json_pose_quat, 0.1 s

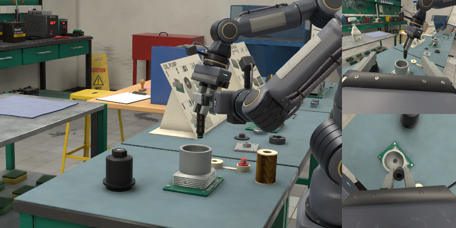R 489 -12 206, 15 29 -95, 89 -46 0, 22. L 348 182 282, 72 -69 -8, -70 -72 -6, 110. Camera -162 1373 514, 46 -86 -21, -88 -48 3
{"right": {"position": [0.489, -0.012, 0.206], "rotation": [0.084, -0.844, -0.510, -0.140], "gripper": 0.022}, "left": {"position": [0.348, 0.182, 0.282], "rotation": [0.236, 0.673, -0.294, 0.636], "gripper": 0.110}}

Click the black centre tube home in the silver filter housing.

{"right": {"position": [0.485, 0.020, 0.206], "rotation": [0.090, -0.831, -0.531, -0.141], "gripper": 0.000}, "left": {"rotation": [0.236, 0.673, -0.295, 0.637]}}
